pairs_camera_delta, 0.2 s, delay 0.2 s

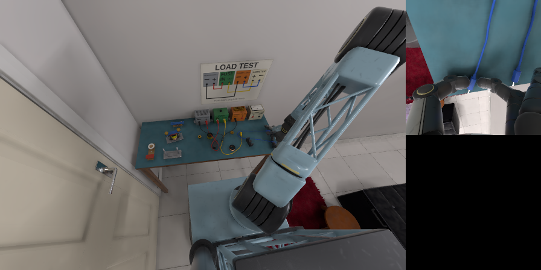R 500 50 1003, 0 46 89, 2 -89 46, 14, tips 0 -20 158, 30 125 157, 0 18 160, -30 122 159. Camera 1664, 0 -56 -83

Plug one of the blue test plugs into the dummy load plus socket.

position x=+0 y=+0 z=+0 grip=-10 thumb thumb_x=+0 thumb_y=+4 thumb_z=+0 index index_x=+0 index_y=+1 index_z=-1 middle middle_x=+0 middle_y=-6 middle_z=+0 ring ring_x=+0 ring_y=+4 ring_z=-3
